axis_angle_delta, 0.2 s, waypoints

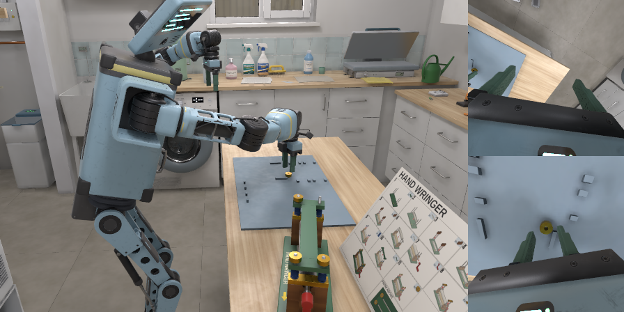R 601 -72 53, 0 0 -100, 13 -99 0, 42. L 388 304 335, 0 1 -100, 0 100 1, 110. Base. Camera -57 -1338 689, 29 88 -38, 95 -32 -1

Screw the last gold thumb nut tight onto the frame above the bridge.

right position: 0.1 -0.1 -2.7; rotation: -0.34 -0.64 0.69 0.1
left position: 0.0 0.0 0.0; rotation: -0.71 -0.69 0.15 0.4
base: 0.0 0.0 0.0
